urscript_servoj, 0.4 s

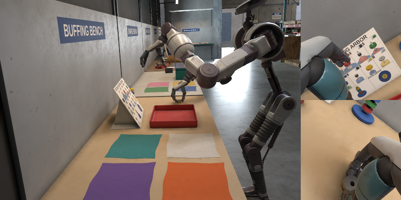R joints 38 43 -34 123 20 -80 46, 607 -199 27, -1 0 -100, 100 1 -1, 31, tips 22 31 153, 30 82 155, 5 82 155. L joints 85 32 -39 106 42 -104 42, 776 151 376, 0 0 -100, -100 0 0, 119, tips 22 14 152, 30 -130 154, 6 -130 154. Torso joints 489. Base. Camera 614 2005 586, 10 -96 -24, -99 -9 -5
servoj([0.6574, 0.7528, -0.5902, 2.1542, 0.3449, -1.4019, 0.8047]) # right
rq_move(189) # right
set_thumb([0.022, 0.031, 0.153]) # right
set_index([0.030, 0.082, 0.155]) # right
set_middle([0.005, 0.082, 0.155]) # right
servoj([1.4758, 0.5580, -0.6730, 1.8434, 0.7244, -1.8210, 0.7364]) # left
rq_move(0) # left
set_thumb([0.022, 0.014, 0.152]) # left
set_index([0.030, -0.130, 0.154]) # left
set_middle([0.006, -0.130, 0.154]) # left
set_torso([0.489])
set_base([0.000, 0.000, 0.0000])

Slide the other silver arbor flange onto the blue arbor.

servoj([0.6628, 0.7537, -0.5868, 2.1617, 0.3514, -1.4131, 0.8042]) # right
rq_move(221) # right
set_thumb([0.023, 0.043, 0.151]) # right
set_index([0.030, 0.075, 0.153]) # right
set_middle([0.006, 0.078, 0.153]) # right
set_base([0.000, 0.000, -0.0001])
